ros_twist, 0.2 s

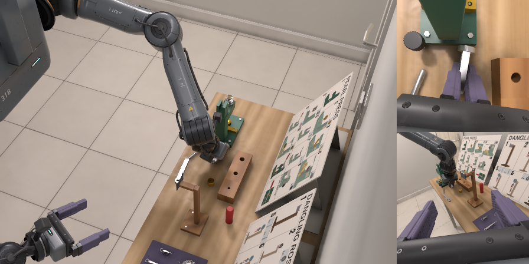R 410 -244 1057, 49 85 -21, 86 -50 0, 94. L 558 238 817, 9 49 -87, 98 -18 0, 14. Base. Camera 887 -755 2114, -25 61 -75, 93 37 0

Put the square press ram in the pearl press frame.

right_twist: {linear: {x: 0.000, y: 0.000, z: 0.000}, angular: {x: 0.00, y: 0.00, z: 0.00}}
right_gripper: {position: 0.094}
left_twist: {linear: {x: 0.000, y: 0.000, z: 0.000}, angular: {x: 0.00, y: 0.00, z: 0.00}}
left_gripper: {position: 0.000}
cmd_vel: {linear: {x: 0.000, y: 0.000}, angular: {z: 0.00}}
